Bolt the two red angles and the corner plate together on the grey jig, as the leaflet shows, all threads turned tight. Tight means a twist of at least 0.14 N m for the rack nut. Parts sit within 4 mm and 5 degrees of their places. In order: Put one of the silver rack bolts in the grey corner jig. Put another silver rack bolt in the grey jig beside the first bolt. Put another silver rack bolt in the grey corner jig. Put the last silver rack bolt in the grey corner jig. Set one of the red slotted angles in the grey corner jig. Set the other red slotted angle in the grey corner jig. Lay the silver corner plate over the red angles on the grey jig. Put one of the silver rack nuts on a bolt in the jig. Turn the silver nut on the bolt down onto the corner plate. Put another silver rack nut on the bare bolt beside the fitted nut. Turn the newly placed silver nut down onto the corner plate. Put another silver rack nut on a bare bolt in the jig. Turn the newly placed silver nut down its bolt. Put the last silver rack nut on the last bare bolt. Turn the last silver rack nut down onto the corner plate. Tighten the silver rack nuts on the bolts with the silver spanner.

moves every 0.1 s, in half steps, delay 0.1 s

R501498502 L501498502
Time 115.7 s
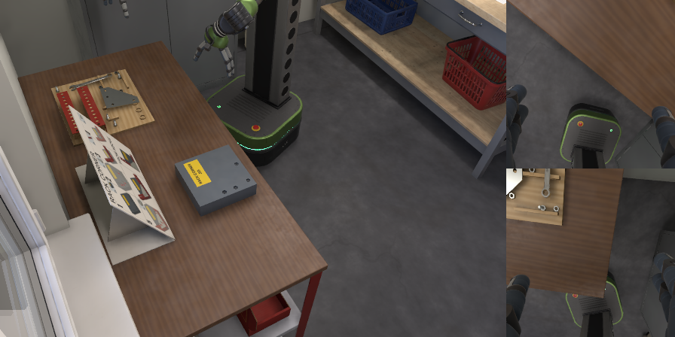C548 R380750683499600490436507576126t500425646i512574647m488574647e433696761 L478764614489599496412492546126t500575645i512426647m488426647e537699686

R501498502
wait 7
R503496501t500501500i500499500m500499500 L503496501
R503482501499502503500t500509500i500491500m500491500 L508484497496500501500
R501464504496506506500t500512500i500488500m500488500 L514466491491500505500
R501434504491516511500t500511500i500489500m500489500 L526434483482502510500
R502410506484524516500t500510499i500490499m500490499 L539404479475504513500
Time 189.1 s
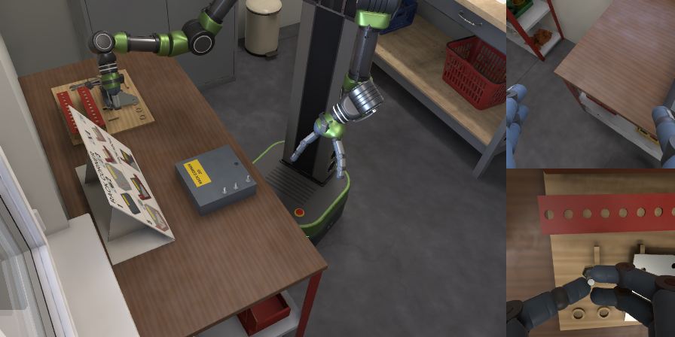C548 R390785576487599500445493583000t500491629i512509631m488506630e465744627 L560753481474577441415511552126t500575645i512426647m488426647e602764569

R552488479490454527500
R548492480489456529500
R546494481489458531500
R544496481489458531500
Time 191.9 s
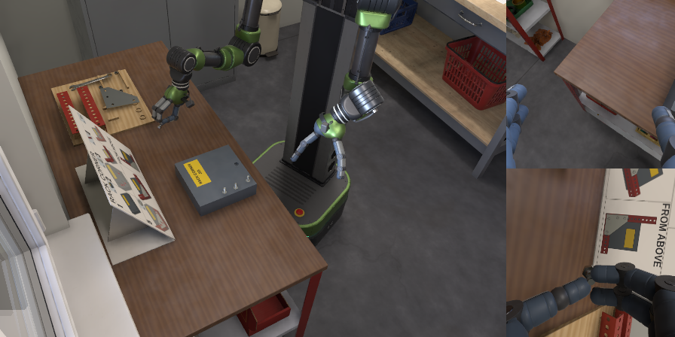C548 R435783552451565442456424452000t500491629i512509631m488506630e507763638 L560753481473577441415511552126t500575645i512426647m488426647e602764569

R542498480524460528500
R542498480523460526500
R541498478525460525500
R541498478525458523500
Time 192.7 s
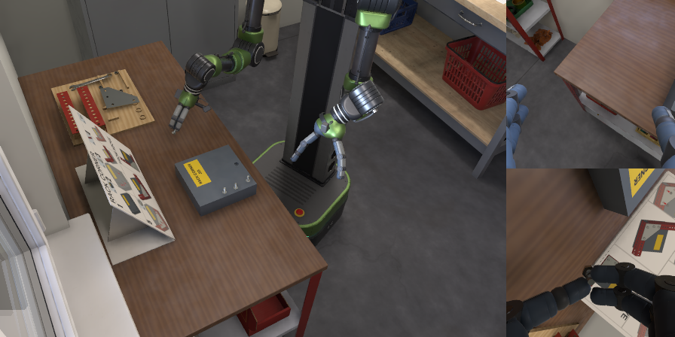C548 R448783545460568439506436424000t500491629i512509631m488506630e510763637 L560753481473577441415511552126t500575645i512426647m488426647e602764569

R540498480528460520500
R539498479529458518500
R539498479530458515500
R539498479530458515500
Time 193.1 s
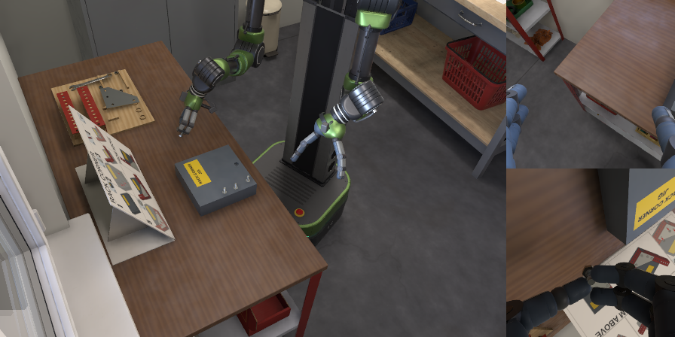C548 R454783542464572441527447419000t500491629i512509631m488506630e511763635 L560753481473577441415511552126t500575645i512426647m488426647e602764569

R539496479532458513500
R539496479532458513500
R537496479531458511500
R539498479530458509500
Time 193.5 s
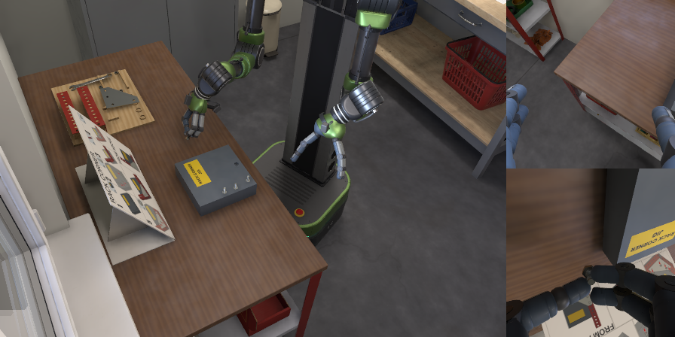C548 R460783538472580447551465421000t500491629i512509631m488506630e511762631 L560753481473577441415511552126t500575645i512426647m488426647e602764569

R537498479532458506500
R537498479532456506500
R537496479533456504500
R539498479533456504500
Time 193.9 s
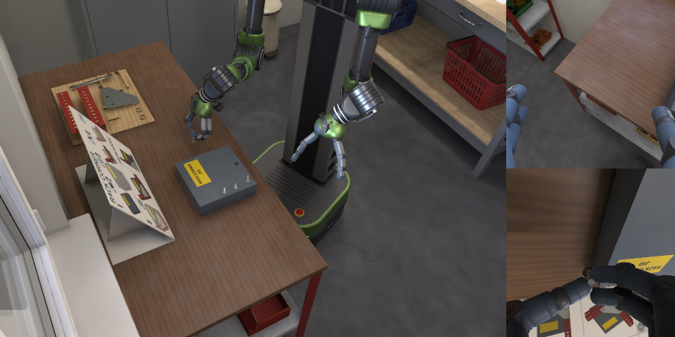C548 R466783535478586454567479429000t500491629i512509631m488506630e512761626 L560753481473577441415511552126t500575645i512426647m488426647e602764569

R537496477532458502500
R539498477532458502500
R537496477532458500500
R539498479533456498500
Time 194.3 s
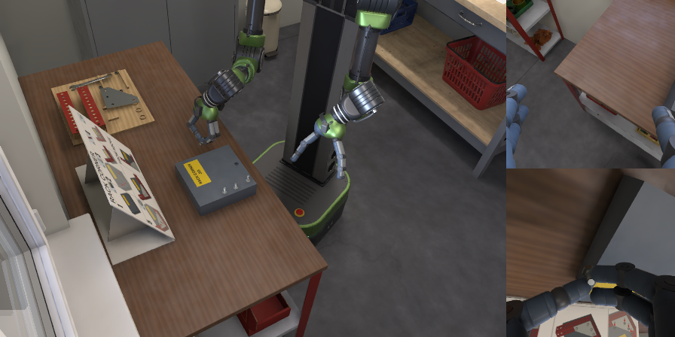C548 R472782532487593467583493445000t500491629i512509631m488506630e512759620 L560753481473577441415511552126t500575645i512426647m488426647e602764569

R539496479532456496500
R541498478532456496500
R541498476530456494500
R544498475528454495500
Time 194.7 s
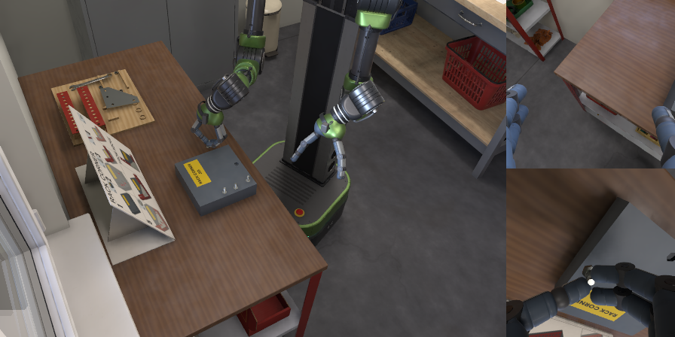C548 R478783528494598482594499465000t500491629i512509631m488506630e512756613 L560753480473577441415511552126t500575645i512426647m488426647e602764569

R546498474525454494500
R550498473523452494500t500501500i500495497
R551500470519450494500
R555500469517450494500
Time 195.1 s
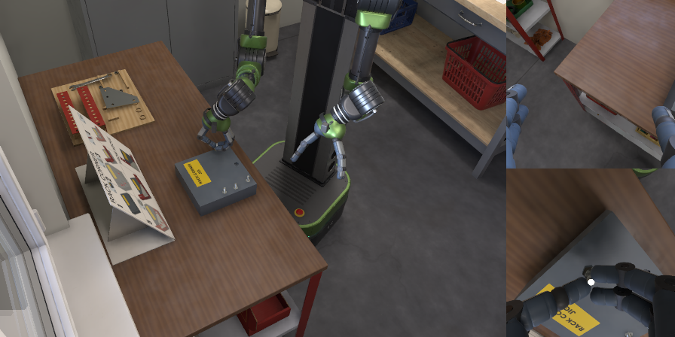C548 R484783525499600494599500485000t500491629i512509631m488506630e513753607 L560753480473577441415511552126t500575645i512426647m488426647e602764569

R561502467515448493500
R565506466513450494500
R566510465511450494500
R556516471507458496500
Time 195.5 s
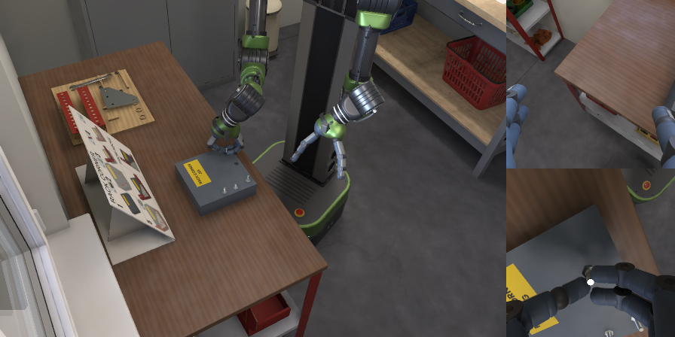C548 R494783519502600504599497515000t500491630i512508631m488506630e516751603 L560753480473577441415511552126t500575645i512426647m488426647e602764569

R541518478503468495500
R524514490
R511508496499490498500
hold
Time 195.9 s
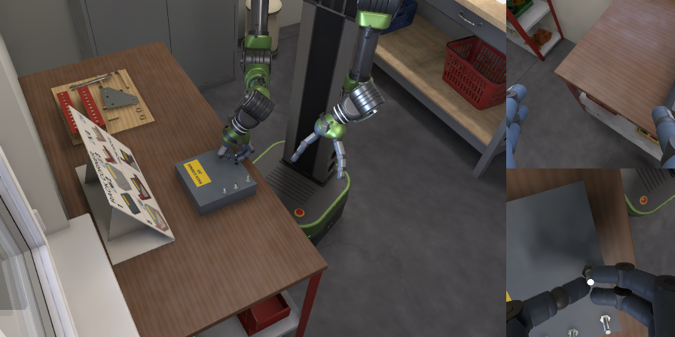C548 R502786515503600508594494533000t500491630i512508631m488506630e518750601 L560753480473577441415511552126t500575645i512426647m488426647e602764569

hold
hold
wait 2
R497498505
hold
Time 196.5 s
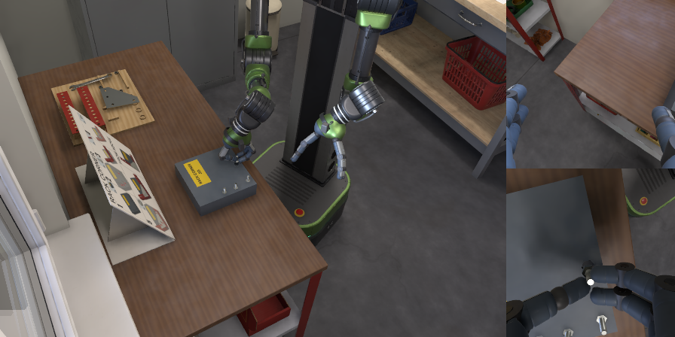C548 R502786515503600508593494535000t500491630i512508631m488506630e518750601 L560753480473577441415511552126t500575645i512426647m488426647e602764569

R497500505
hold
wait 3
R499500503499496498500
R501504502498490494500
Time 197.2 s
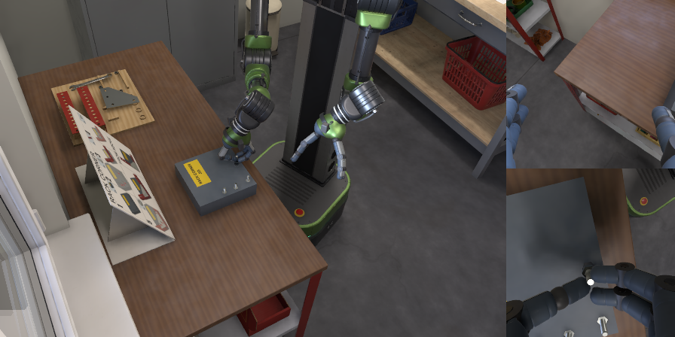C548 R502786515503600508593494535000t500491630i512508631m488506630e518750601 L560753480473577441415511552126t500575645i512426647m488426647e602764569

R501508502498488494500
R501510502
R501510502
R501510502
